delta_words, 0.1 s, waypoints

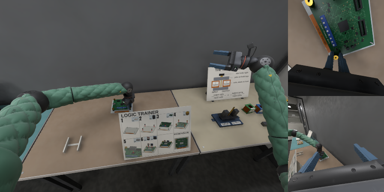R 396 290 630, -87 7 49, 47 -23 85, 110. L -123 727 658, 0 100 0, 51 0 86, 15. Base. Camera 766, 0 68 74, 100 0 0

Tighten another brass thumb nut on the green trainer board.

R right 0 tipaway 0 L right 1 cw 40 close 15 B500500500
